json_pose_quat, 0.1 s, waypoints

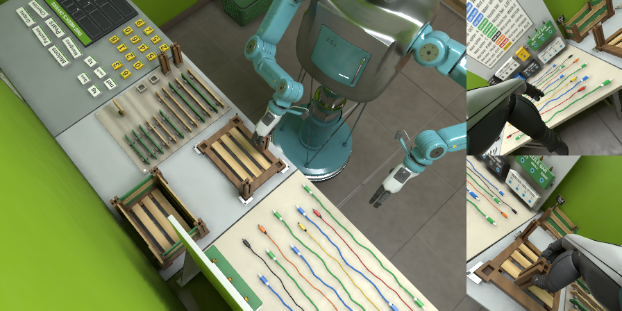R 486 -37 152, 0 0 -100, 99 -16 0, 24, tips 15 27 124, 24 66 125, 6 66 125. L 407 389 220, 0 0 -100, -100 0 0, 96, tips 15 12 123, 21 -106 124, 4 -106 125. Base. Camera 1031 268 1476, -29 -24 -92, -64 77 0
{"right": {"position": [0.486, -0.037, 0.152], "rotation": [0.002, 0.761, 0.649, -0.002], "gripper": 0.024, "thumb": [0.015, 0.027, 0.124], "index": [0.024, 0.066, 0.125], "middle": [0.006, 0.066, 0.125]}, "left": {"position": [0.407, 0.389, 0.220], "rotation": [0.000, -0.707, 0.707, 0.001], "gripper": 0.096, "thumb": [0.015, 0.012, 0.123], "index": [0.021, -0.106, 0.124], "middle": [0.004, -0.106, 0.125]}, "base": [0.000, 0.000, 0.000]}

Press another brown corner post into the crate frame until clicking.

{"right": {"position": [0.482, 0.040, 0.139], "rotation": [0.002, 0.759, 0.651, 0.000], "gripper": 0.009, "thumb": [0.017, 0.046, 0.119], "index": [0.022, 0.059, 0.123], "middle": [0.006, 0.057, 0.122]}, "left": {"position": [0.407, 0.389, 0.219], "rotation": [0.000, -0.707, 0.707, 0.000]}}
